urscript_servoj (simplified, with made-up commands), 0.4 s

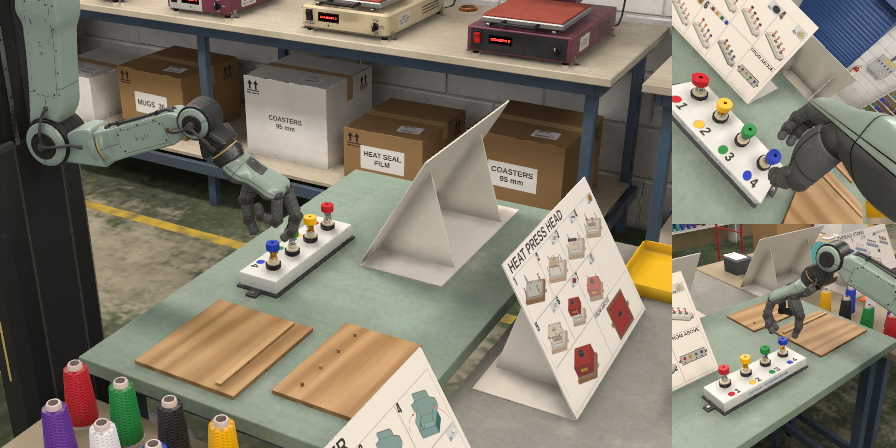R joints -15 -13 122 2 -73 -3, 463 127 125, 0 0 -100, 95 31 0, 50, tips 19 22 149, 31 90 150, 8 91 150, -14 49 80. Torso joints 836. Base. Camera 1587 -1248 988, -52 74 -43, 82 57 -2
servoj([-0.2532, -0.2252, 2.1379, 0.0374, -1.2654, -0.0578])
rq_move(145)
set_thumb([0.019, 0.022, 0.149])
set_index([0.031, 0.090, 0.150])
set_middle([0.008, 0.091, 0.150])
set_ring([-0.014, 0.049, 0.080])
set_torso([0.836])
set_base([0.000, 0.000, 0.0000])

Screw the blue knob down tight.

servoj([-0.3418, -0.2010, 2.3126, -0.1212, -1.4769, 0.1837])
